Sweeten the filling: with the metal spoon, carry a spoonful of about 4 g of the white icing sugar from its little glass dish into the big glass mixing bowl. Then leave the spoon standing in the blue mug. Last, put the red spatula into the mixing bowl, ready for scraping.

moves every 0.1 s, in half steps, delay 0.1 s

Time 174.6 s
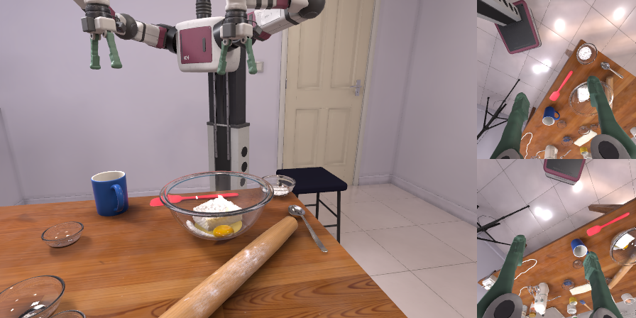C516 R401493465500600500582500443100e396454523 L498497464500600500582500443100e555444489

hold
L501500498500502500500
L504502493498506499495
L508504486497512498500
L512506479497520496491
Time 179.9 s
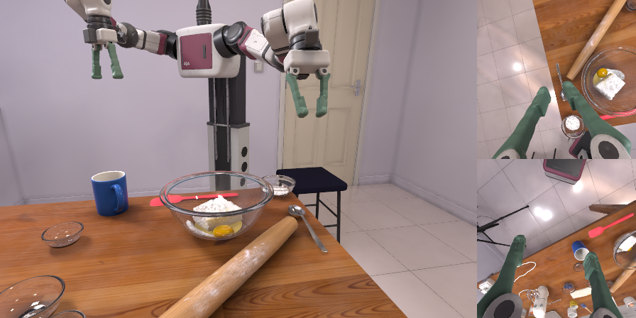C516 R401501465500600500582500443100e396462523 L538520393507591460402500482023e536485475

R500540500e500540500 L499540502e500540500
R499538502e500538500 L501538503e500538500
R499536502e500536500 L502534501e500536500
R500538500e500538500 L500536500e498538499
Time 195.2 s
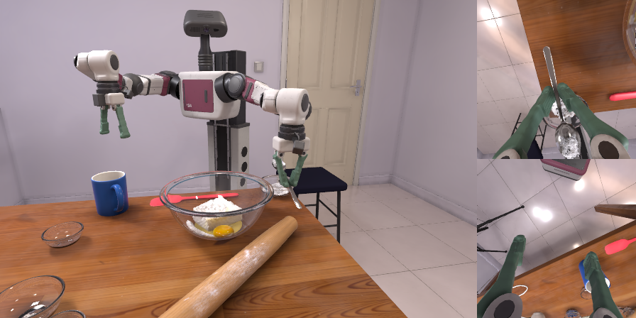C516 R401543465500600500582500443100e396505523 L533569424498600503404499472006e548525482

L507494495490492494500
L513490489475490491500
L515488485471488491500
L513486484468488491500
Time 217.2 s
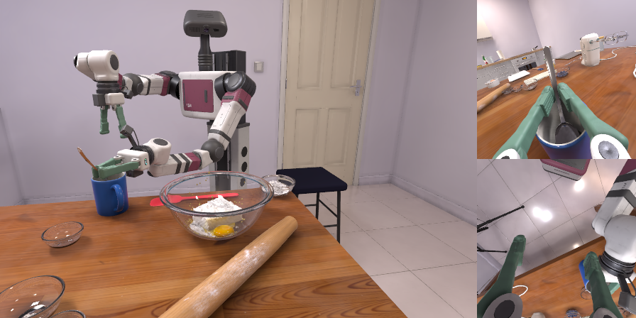C516 R401543465500600500582500443100e396505523 L415554406458502409409500542006e474566501

hold
hold
hold
hold
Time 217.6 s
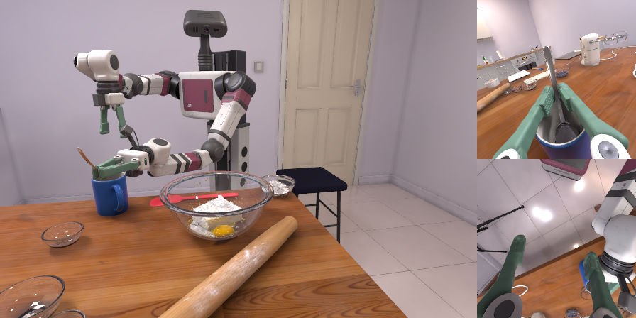C516 R401543465500600500582500443100e396505523 L414555406458502409409500542009e474566501

hold
hold
hold
hold
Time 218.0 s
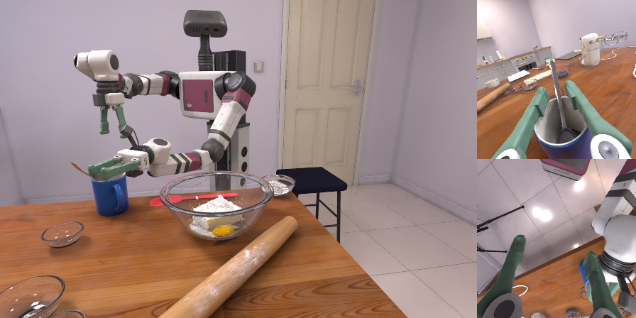C516 R401543465500600500582500443100e396505523 L414554406458502409409500542029e474566501

hold
hold
R500494500 L500494500
R500484500e500484500 L500482500e500484500
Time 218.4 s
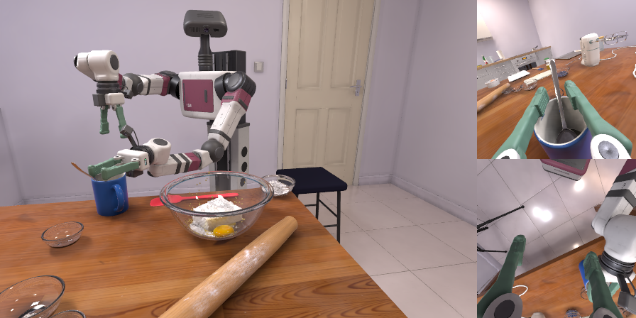C516 R401543465500600500582500443100e396505523 L414554406458502409409500542029e474566501

R500470500e500470500 L500468500e501466498
R501456503e500458500 L502456501e500458500
R501448503e500450500 L502448501e496458503
R500452500e500452500 L499452502e497460501
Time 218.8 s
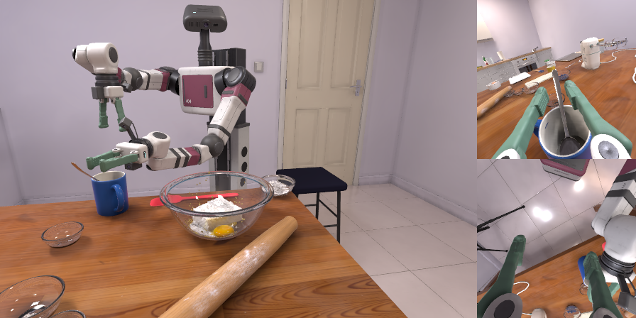C516 R401537465500600500582500443100e396499523 L414548406458502409409500542029e474560501

R500462500e500460500 L499460502e499460502
R500460500e500460500 L500460500e500460500
R500460500e500460500 L500460500e500460500
R500460500e500460500 L502460501e500460500
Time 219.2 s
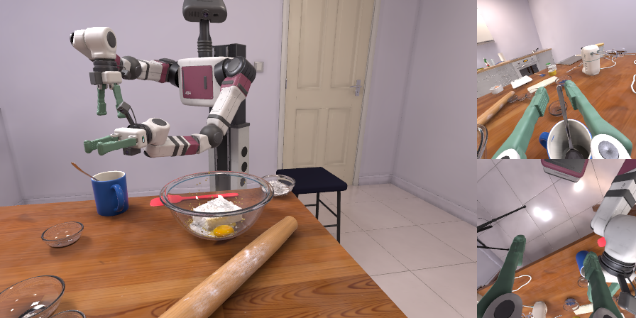C516 R401527465500600500582500443100e396489523 L414538406458502409409499542029e473550501

R500460500e500460500 L502460501e502460501
R500460500e500460500 L500460500e500460500
R500462500e500462500 L500462500e500460500
R500468500e500470500 L500468500e503460499
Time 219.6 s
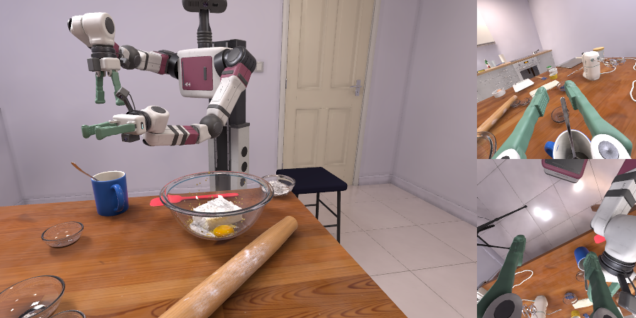C516 R401518465500600500582500443100e396479523 L415529406458502409409499542029e474541501

R502482501e500482500 L500482500e505472498
hold
hold
R498500499
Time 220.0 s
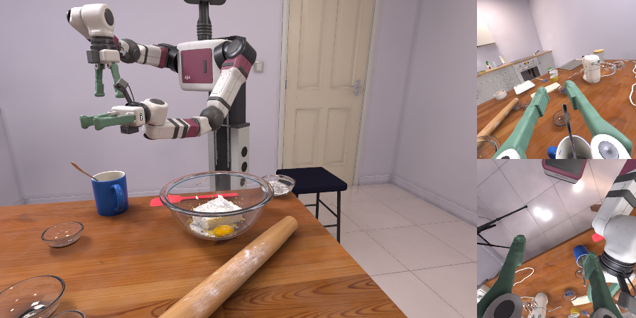C516 R401513465500600500582500443100e396475523 L415524406458502409409499542029e474535501

hold
hold
hold
hold
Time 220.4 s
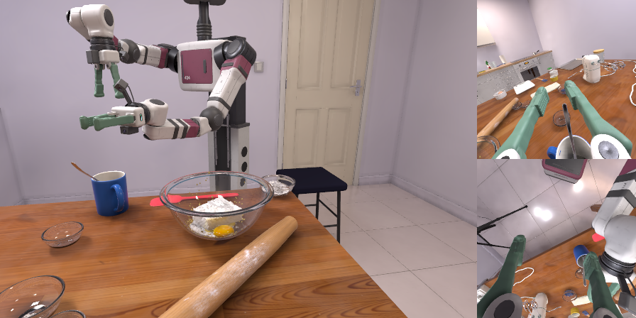C516 R401514465500600500582500443100e396475523 L415525406458502409409500542029e474536501

hold
L503502502503498502500
L509502505508498502503
L516506509516498504500
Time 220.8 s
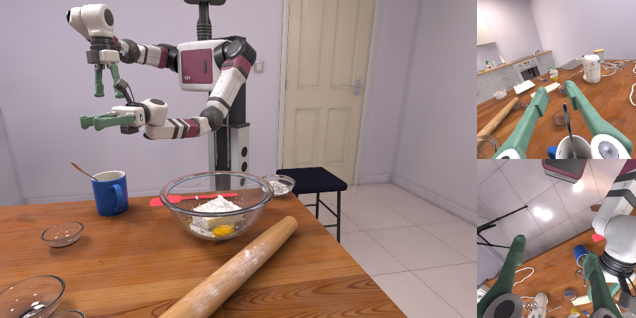C516 R401514465500600500582500443100e396475523 L415525406459503409409498541029e474536502

L522510510522496505506
L527512513528494507500
L531514515532492509507
L531516517534492510500
